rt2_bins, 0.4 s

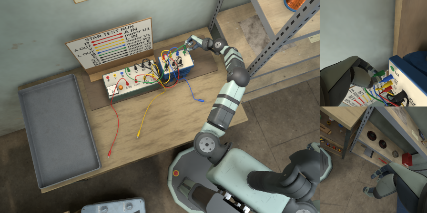R 383 -257 971, -28 -16 -94, 81 49 -33, 17, tips 13 18 104, 13 60 105, 5 36 63, -8 34 56. L 475 568 1023, -66 45 -61, -56 -83 -1, 1, tips 13 -30 104, 13 -50 105, 6 -37 53, -9 -36 47. Base. Camera -114 304 2268, 19 14 -97, 59 -81 0

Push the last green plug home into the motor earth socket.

0 128 128 128 128 128 128 200 128 128 128 128 128 128 128 128 128 128 128 128 127 129 121 130 132 127 254 128 128 128 128 128 128 128 128 128 128 128 128 128 128 128
